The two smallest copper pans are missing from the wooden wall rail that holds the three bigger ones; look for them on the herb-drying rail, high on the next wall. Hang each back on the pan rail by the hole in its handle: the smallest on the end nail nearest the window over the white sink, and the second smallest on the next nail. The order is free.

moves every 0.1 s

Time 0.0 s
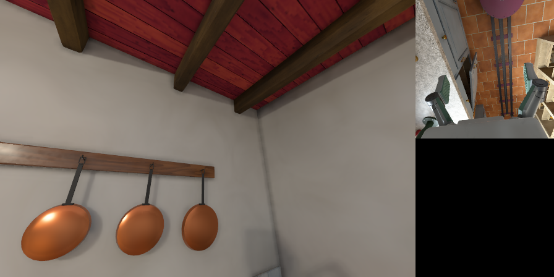C478 R430616196500600500553500415126e550512195 E558478

hold
E492502
E471507
E440515
E407524
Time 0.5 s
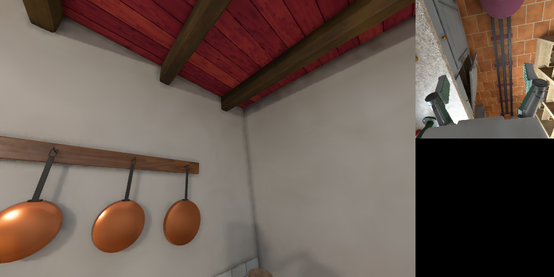C480 R436615186500600500565500424126e554511202 E549480

E379531
E359536
E349539
E351538
E363535
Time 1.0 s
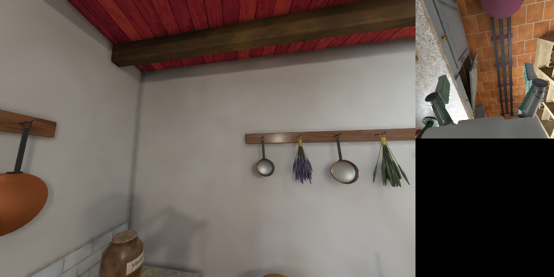C490 R478611154500600500598500482126e560508242 E511490

E386529
E417521
E451513
hold
hold
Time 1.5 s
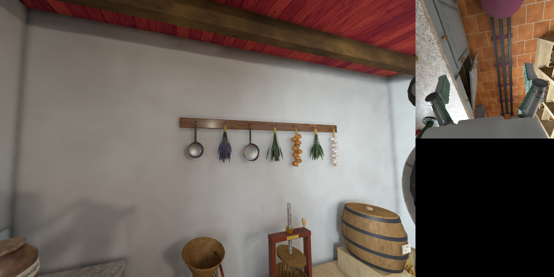C496 R512609152500600500597500526126e549505266 E485497

hold
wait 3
R500499500
R500495500e500495500
R500487500e500487500
R500478500e500479500
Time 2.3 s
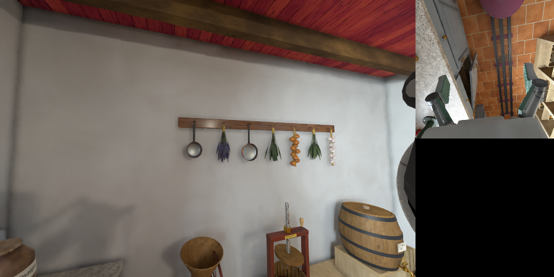C496 R513609152500600500597500526126e549505266 E485497

R500470500e501475502
R500469500e501473502
R500470500e500473501
R500471500e500473501
R500473500e500473500
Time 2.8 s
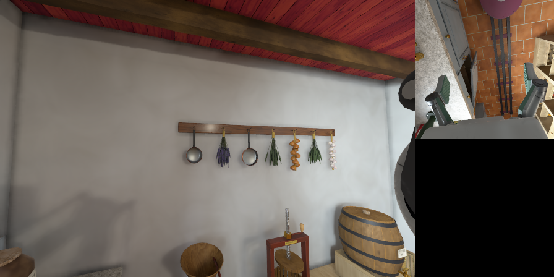C496 R513607152500600500597500526126e549506266 E485497

R500473500e500473500
R500475500e500473499
R500479500e499473497
Re499480497
hold
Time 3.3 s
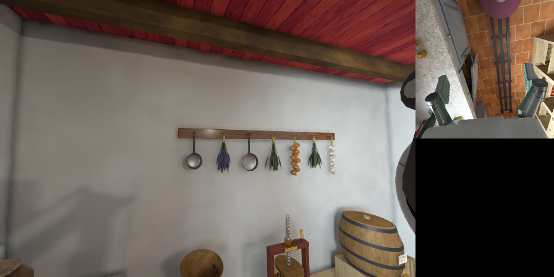C496 R513608152500600500597500526126e549506266 E485497

hold
hold
hold
B505500500
B517500500
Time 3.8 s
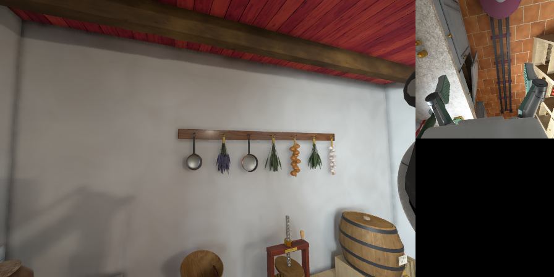C496 R513609152500600500597500526126e548505266 E485497

B532500500
B541500499
B539500499
B527500500
hold
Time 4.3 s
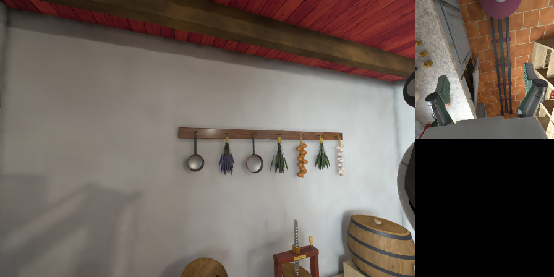C497 R513609151500600500597500526126e549505265 E485497

hold
hold
hold
hold
hold
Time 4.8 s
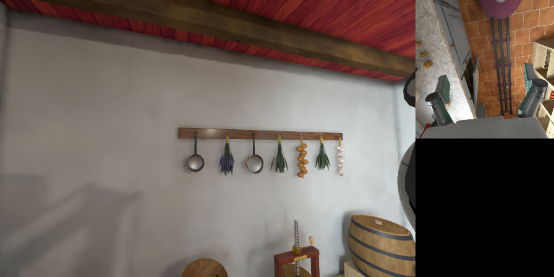C496 R513609152500600500597500526126e549505266 E485497

R501495498499500500500
R502487497498499501500
R505472494496497501500
R508457490494495502500
R510439489491492503500
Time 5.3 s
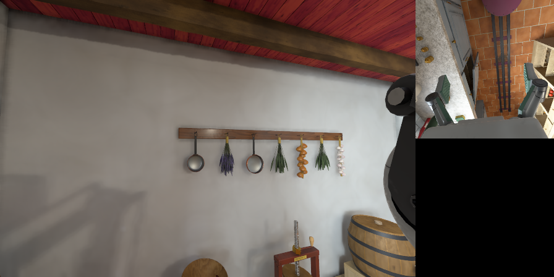C496 R514602150499600496596502529126e550506270 E485497

R511425488488489504500
R511415490486486505500
R511409492485483506500
R509407496484480508500
R508406498484477510500
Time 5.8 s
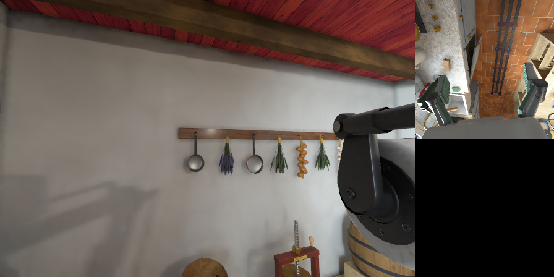C496 R518568146494597478588515546126e552509284 E485497

R506406501484475512500
R504405501483473514500
R502405502483472516500
R501406502483471519500
R496407503484473521500
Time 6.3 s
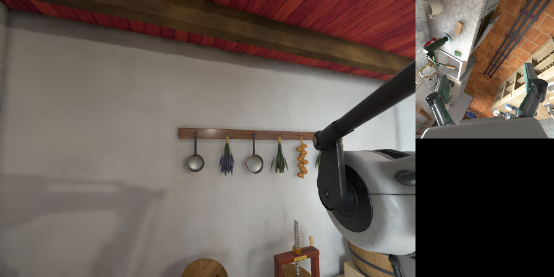C496 R520533146490589456564540566126e554512293 E485497

R488409504485475523500
R473414509486482523500
R458420515487489523500
R445427521489496523500
R438432527491500523500
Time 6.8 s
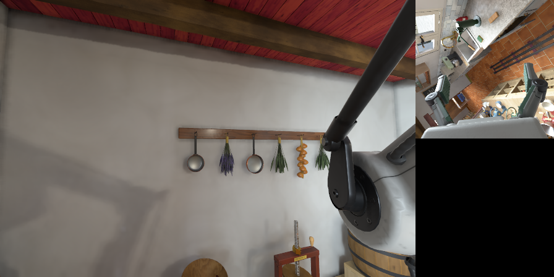C496 R509495150478573435525569568126e558512292 E485497

R434437533493504522500
R433441539495507522500
R433445544496509522500
R433448549498510523500
R434451554500512523500
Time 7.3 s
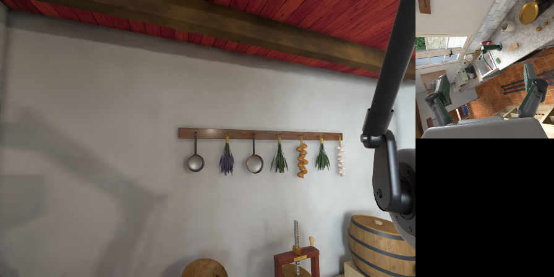C496 R483471166454558433508578562126e567511284 E485497

R435453558501513523500
R437456562503514524500
R438458565505515524500
R439461569508516525500
R440464571510516525500
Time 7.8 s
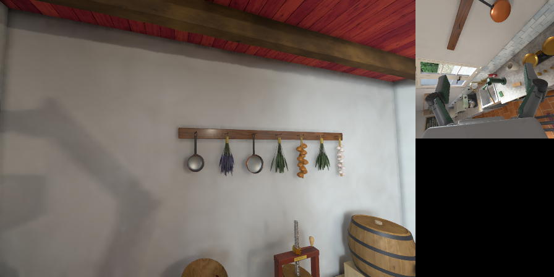C496 R457453190427541446494576565126e573510274 E485497

R440468574513517524500
R442471577514518523500
R444475581516519522500
R447478584516519520500
R452482588517520518500
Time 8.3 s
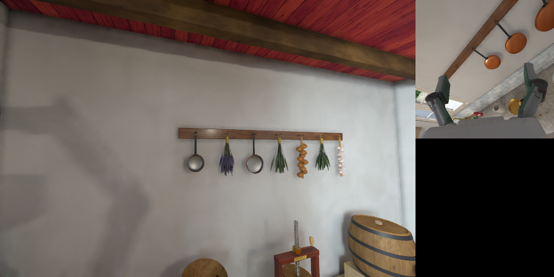C496 R435441219407523471489559580126e576510263 E485497

R456485591517521516500
R461488595517522515500
R467490597517522513500
R473491600517522512500
R478493601517522510500
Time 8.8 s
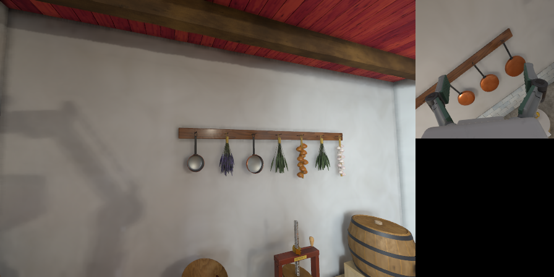C496 R419436255400507501504538593126e575509253 E485497

R484495603517522509500
R490497604516522507500
R496499604515522506500
R501500604515522505500
R504502604514522504500
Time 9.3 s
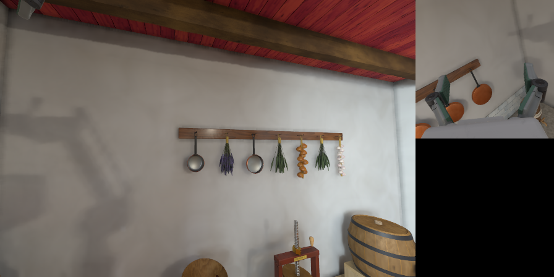C496 R415435294405493529527518594126e571508245 E485497

R507503604513522503500
R509505604512521503500
R511506603511521503500
R514508601509520503500
R516510600508519503500
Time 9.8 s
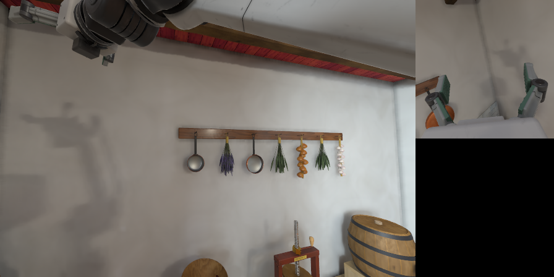C496 R417436334416482552552505585126e562507243 E485497

R518512599507518503500
R520514598506517502500
R522516597505517502500
R524518595505516503500
R527520594504515503500
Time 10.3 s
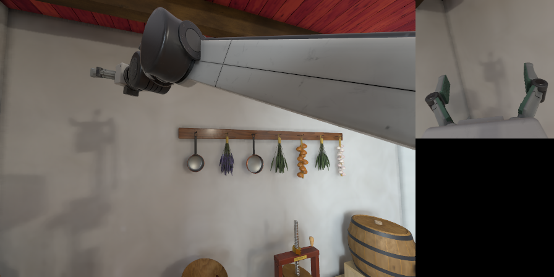C496 R425442372431474567570500572126e550505248 E485497

R530522592504514503500
R533524590504514503500
R535527588503514503500
R538529586503514503500
R540531585503513502500
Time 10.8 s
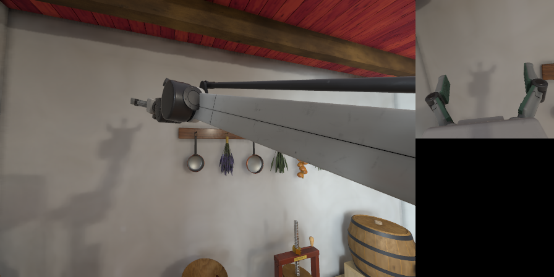C496 R435450404444468576581500559126e541505259 E485497

R543533582503512502500
R545535580503512502500
R547537577503512502500
R549539574502512502500
R551541572502511501500
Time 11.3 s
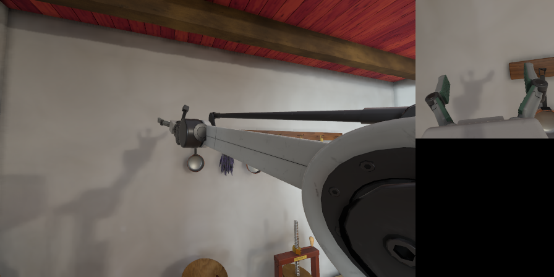C496 R455465440459462583590500544126e535507274 E485497

R553542569502511501500
R554543565502510501500
R553544560502510501500
R549540551501509501500
R542535542501507501500
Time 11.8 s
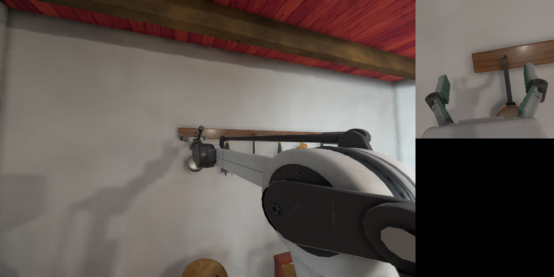C496 R474481464470459586595500532126e533512290 E485497

R531526530501505500500
R521518519500504500500
R512510510
hold
hold
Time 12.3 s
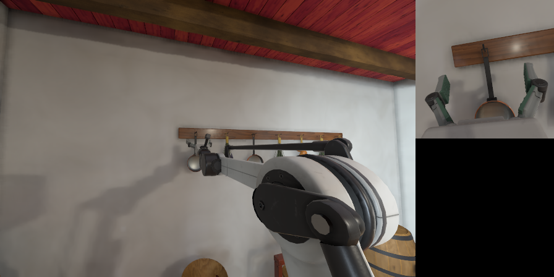C496 R485490474476458587596500526126e533514296 E485497

hold
hold
R498500505500500500484
R497500511500500500469
R494501523
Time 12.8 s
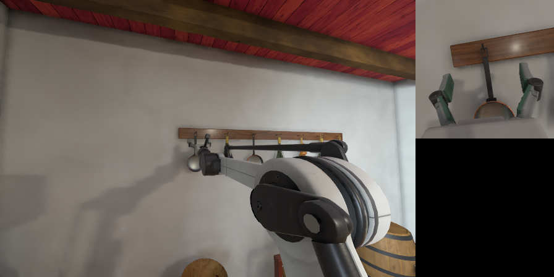C496 R484490477476458588597500526109e533515298 E485497

R491501532500500500464
R490502538
R489502539500500500476
R490502536
R491501532500500500477
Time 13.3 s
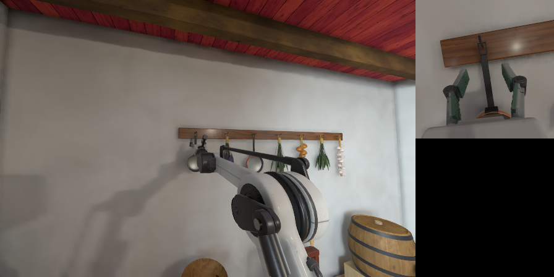C496 R480490491476458588597500526062e529522312 E485497

R492501528
R493500525
R495500521
R496500517
R498500511
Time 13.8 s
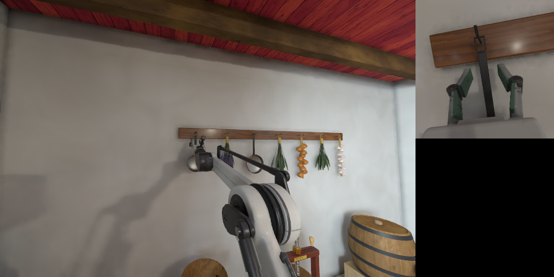C496 R478490501476458588597500526050e526531323 E485497

hold
hold
R500500500501500500460
R500500500500500500460
R500501500500500500460
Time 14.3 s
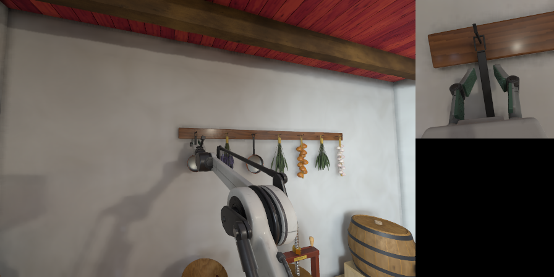C496 R478490502476458587597500526029e526532325 E485497

R500500500500500500464
hold
hold
hold
hold
R500496499
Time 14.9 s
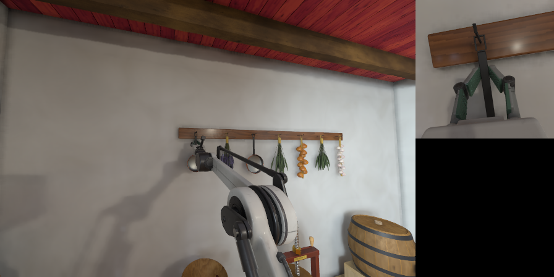C496 R478490502476458587597500526016e526532324 E485497

R500493498
R501490493
R503489488
R505491482
R506495477
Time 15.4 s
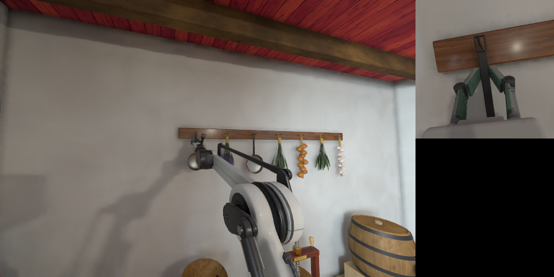C496 R479487497476458587597500526016e526530321 E485497

R507498475
R507499473
R508500471
R509502466
R511506459
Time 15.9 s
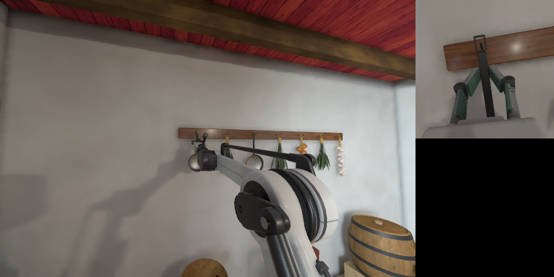C496 R482488485476458587597500526016e530521309 E485497

R512510452
R513512450
R512512453
R510510463
R506507475
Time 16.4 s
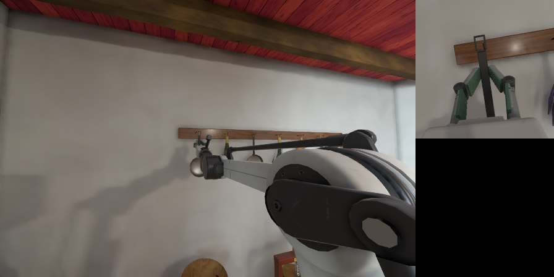C496 R487492467476458587597500526016e535511290 E485497

R503504487
hold
R501500498
hold
hold
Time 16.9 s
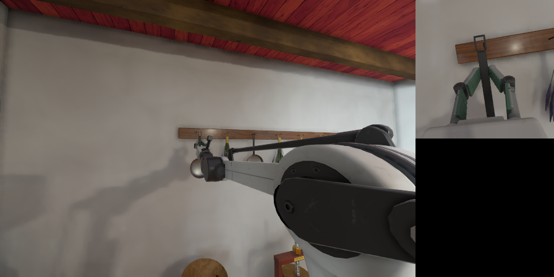C496 R487493465476458587597500526016e536510287 E485497

R500499500
B499500501
B496500506
B493500513
B489500520
B485500527
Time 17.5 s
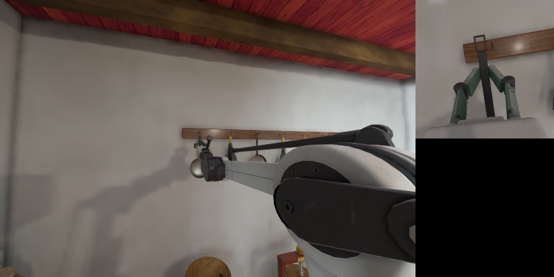C496 R487493465476458587597500526016e536510287 E485497

B481501533
B476502539
B472502545
B468503551
B465505556
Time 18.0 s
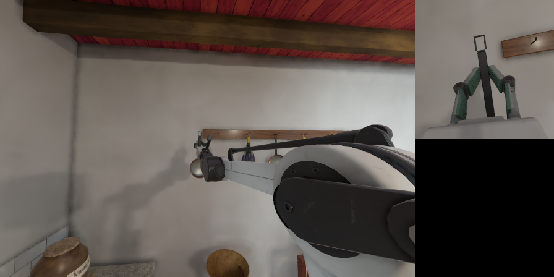C496 R487493465477458588597500526016e535510287 E485497

B461508561
B457511566
B453513570
B450517574
B448521577
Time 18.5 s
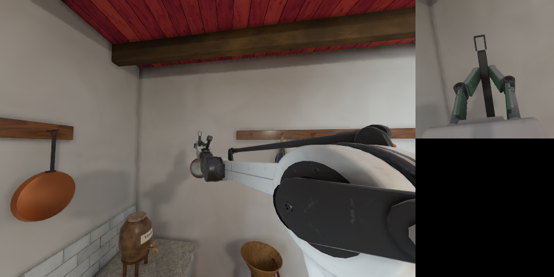C496 R487493465477458587597500526016e535510287 E485497

B447525579
B447530582
B447534583
B448537584
B450541585
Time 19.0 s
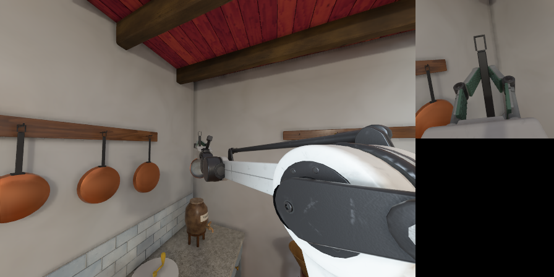C496 R487493465477458587597500526016e536510287 E485497

B453544585
B456547584
B461548583
B465549581
B470549579
